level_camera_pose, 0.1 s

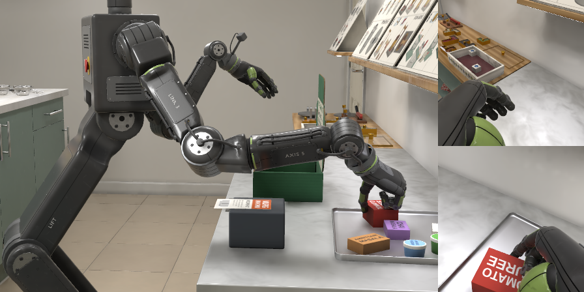R 359 377 1410, -2 91 42, 100 0 5, 34, tips 15 13 124, 15 80 126, 6 44 74, -10 40 66, -22 40 59. L 164 184 2188, 55 74 -39, -57 0 -82, 62, tips 15 -9 125, 21 -85 126, 4 -86 125, -12 -86 122, -27 -88 109. Base. Camera 415, 0 17 99, 100 0 0
R590594603498591542600500505034t500500500i500500500m500500500r500500500l500500500 L541546797555574461443500418062t500500500i500500500m500500500r500500500l500500500 B500500500

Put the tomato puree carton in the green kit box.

R590594603498591542600500505019t501506499i501491499m500500498r500500498l501500499 Li500500499m500501500
